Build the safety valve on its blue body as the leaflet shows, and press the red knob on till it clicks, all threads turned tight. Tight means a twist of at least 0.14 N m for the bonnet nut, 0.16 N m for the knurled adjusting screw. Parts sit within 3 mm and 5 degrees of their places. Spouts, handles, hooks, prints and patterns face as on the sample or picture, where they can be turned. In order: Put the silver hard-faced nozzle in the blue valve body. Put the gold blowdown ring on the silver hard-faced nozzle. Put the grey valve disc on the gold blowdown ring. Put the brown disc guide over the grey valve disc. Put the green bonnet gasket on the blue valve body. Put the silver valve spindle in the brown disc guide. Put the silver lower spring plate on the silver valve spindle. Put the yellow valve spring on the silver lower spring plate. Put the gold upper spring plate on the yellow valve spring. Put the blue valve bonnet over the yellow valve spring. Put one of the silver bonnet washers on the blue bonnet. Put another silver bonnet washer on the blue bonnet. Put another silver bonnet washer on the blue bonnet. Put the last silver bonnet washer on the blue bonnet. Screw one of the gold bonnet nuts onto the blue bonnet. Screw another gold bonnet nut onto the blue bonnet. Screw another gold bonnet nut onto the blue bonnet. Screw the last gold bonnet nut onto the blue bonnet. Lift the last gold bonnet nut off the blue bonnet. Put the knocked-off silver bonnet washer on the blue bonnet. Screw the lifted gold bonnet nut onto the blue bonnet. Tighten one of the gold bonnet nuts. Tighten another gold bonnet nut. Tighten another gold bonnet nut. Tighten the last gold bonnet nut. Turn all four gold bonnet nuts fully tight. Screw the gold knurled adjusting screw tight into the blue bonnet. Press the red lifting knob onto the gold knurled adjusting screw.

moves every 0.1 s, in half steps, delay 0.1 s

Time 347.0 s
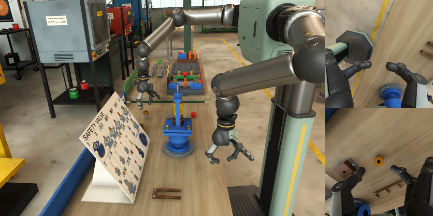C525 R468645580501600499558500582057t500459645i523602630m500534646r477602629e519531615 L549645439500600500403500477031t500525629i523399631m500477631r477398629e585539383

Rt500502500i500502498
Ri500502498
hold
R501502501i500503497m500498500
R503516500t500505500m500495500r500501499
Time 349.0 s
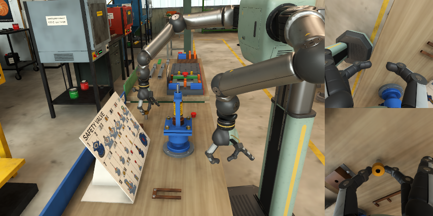C525 R467655581500600500558500582025t500476645i523597634m500518646r477595635e519537611 L549645439500600500403500477031t500525629i523398629m500477631r477398629e585539383

R506476497i500494504r500497502
R509462489t500519493i500495504r500499501
R520440469i500493504r500499501
R532422447r500498501
R541410430
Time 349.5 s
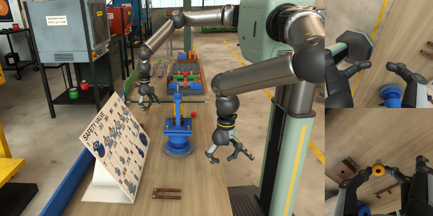C525 R470645575500600500558500582024t500477645i523587641m500519647r477590639e519532613 L549645439500600500403500477031t500525629i523398629m500477631r477398629e585539383

R545408426i500496502
R547404422i500495502
R547402422e496446470
R545404423i500496502r500505497e498446469
R545404420e498448460
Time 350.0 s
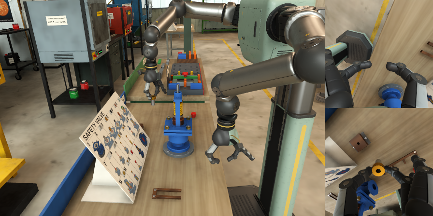C525 R483617552500600500558500582024t500477645i523580644m500519647r477584643e519515609 L549645439500600500403500477031t500525629i523398629m500477631r477398629e585539383

R548404420e501434449
R548406420500500500500e507426444
R548406420e514422439
R547408422e517428437
R548408417e525424431
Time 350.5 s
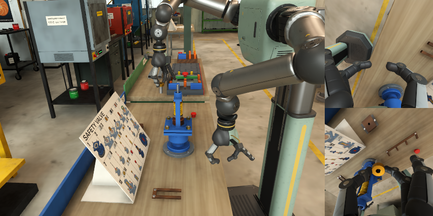C525 R494594532499600500558500582024t500477645i523578645m500519647r477588640e520500598 L549645438500600500403500477031t500525629i523398629m500477631r477398629e585539383

R548412417e529430430
R550416416e528446431
R551420415e531450428
R551436417e537454426
R544458427e529470435
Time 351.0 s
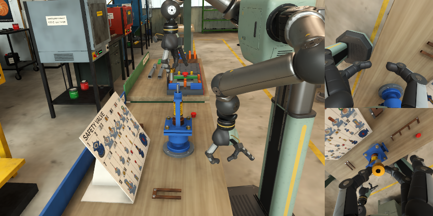C525 R506571508500600500558500582024t500477645i523578645m500519647r477589640e528482579 L549645438500600500403500477031t500525629i523398629m500477631r477398629e585539383

R532486450
R519506473
R507510493
hold
R503498503
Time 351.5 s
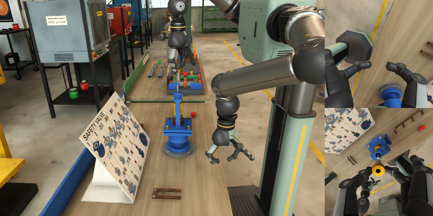C525 R512570498500600500558500582024t500477645i523578645m500519647r477589640e531479568 L549645438500600500403500476031t500525629i523398629m500477631r477398629e584539383

hold
hold
hold
R500500503
R500504506
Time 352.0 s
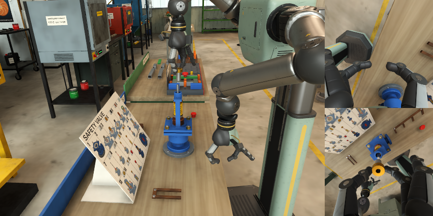C525 R512570497500600500557500582024t500477645i523578645m500519647r477589640e531479568 L549645438500600500403500477031t500525629i523398629m500477631r477398629e584539383

R498508507
R498508507
R499508504
R501508504
R503508503
